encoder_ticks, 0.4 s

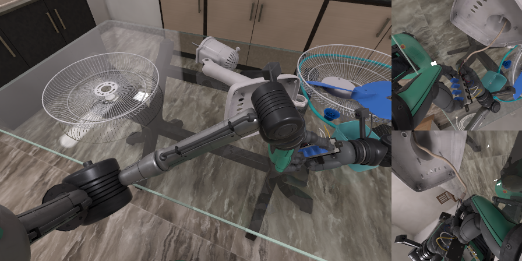R joints 34 41 -36 67 136 -91 56, 446 -158 145, -35 78 51, 17 59 -79, 0, tips 21 37 106, 19 51 107, 7 45 63, -10 43 56, -22 42 51. L joints 45 6 -57 109 35 -90 166, 416 -173 172, 22 -89 -40, -12 -44 89, 55, tips 9 -11 124, 25 -83 124, 5 -79 125, -10 -43 56, -22 -41 51. Torso joints 255. Camera 128 16 543, 62 14 -77, 20 -98 -2
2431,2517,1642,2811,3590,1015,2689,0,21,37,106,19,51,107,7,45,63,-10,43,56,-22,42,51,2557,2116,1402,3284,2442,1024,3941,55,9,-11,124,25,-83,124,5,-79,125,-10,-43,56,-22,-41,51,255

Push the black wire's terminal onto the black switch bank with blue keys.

2440,2527,1638,2827,3571,1019,2686,0,20,52,98,22,38,99,7,46,63,-10,43,56,-21,42,51,2556,2114,1403,3273,2447,1040,3928,39,18,-55,112,22,-57,120,6,-61,119,-10,-43,56,-22,-41,51,255
